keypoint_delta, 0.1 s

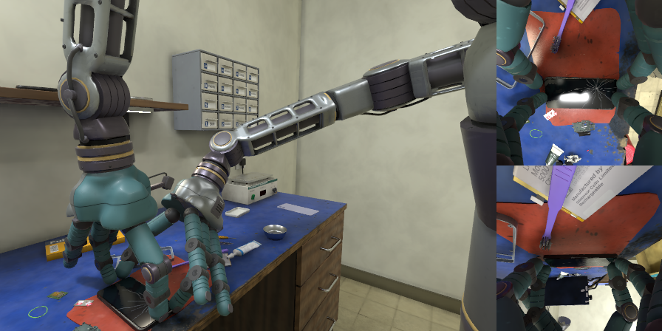R -194 306 495, -40 71 -58, 81 -3 -59, 154, tips 0 -92 232, 37 164 207, 0 89 235, -37 164 207. L -219 298 460, 6 99 10, 81 1 -59, 136, tips 0 83 232, 37 -164 207, 0 -81 235, -37 -164 206. Camera 336, 0 14 99, 100 -1 0

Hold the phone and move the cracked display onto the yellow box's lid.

R500500500513500490487500509t500511500i500501500m500492500r500501500 L500500500487500509513501491t500488500i500500500m500507500r500499500
